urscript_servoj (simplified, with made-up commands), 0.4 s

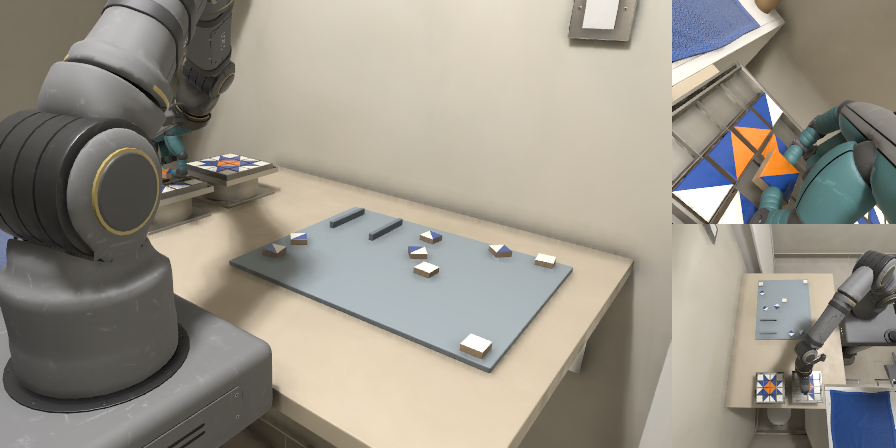R joints -15 39 30 90 20 34 -69, 404 382 74, 0 0 -100, 0 100 0, 12, tips 15 22 90, 15 56 92, 5 37 53. Torso joints 573. Base. Camera -129 -400 346, 74 57 -36, 62 -78 3
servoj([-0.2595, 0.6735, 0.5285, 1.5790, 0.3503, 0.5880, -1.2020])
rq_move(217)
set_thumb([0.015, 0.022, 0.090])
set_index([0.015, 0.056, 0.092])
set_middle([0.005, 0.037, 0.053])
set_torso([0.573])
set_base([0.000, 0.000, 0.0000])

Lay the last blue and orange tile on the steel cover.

servoj([-0.2567, 0.6985, 0.5313, 1.5861, 0.3495, 0.5620, -1.2174])
rq_move(255)
set_thumb([0.015, 0.024, 0.090])
set_index([0.015, 0.052, 0.091])
set_middle([0.005, 0.038, 0.053])
set_base([0.000, 0.000, -0.0006])
